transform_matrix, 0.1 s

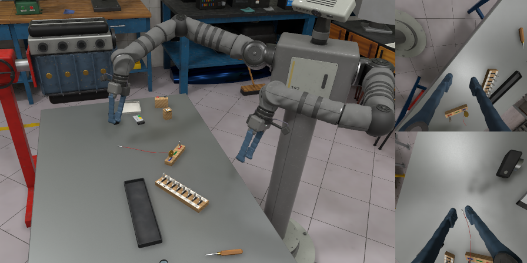R 392 -750 108, 31 -7 -95, -95 7 -31, 22. L 451 -170 123, 25 -22 -94, 89 -33 32, 46. Camera 1464 -39 878, -80 -25 -55, -33 94 4
right matrix: -0.089 -0.948 0.307 0.392 -0.995 0.073 -0.065 -0.750 0.039 -0.311 -0.950 0.108; gripper: 0.022
left matrix: 0.379 0.890 0.254 0.451 0.918 -0.327 -0.224 -0.170 -0.117 0.318 -0.941 0.123; gripper: 0.046

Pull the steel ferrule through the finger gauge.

right matrix: -0.109 -0.952 0.285 0.385 -0.989 0.076 -0.123 -0.759 0.095 -0.296 -0.950 0.126
left matrix: 0.379 0.890 0.254 0.451 0.918 -0.327 -0.225 -0.170 -0.117 0.318 -0.941 0.123
